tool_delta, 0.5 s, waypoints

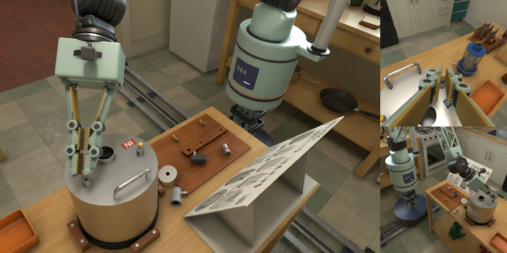R -173 452 349, 0 65 -76, -100 -1 -1, 9. Camera 720, 6 69 72, 100 -9 0

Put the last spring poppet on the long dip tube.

R492500508499499499491
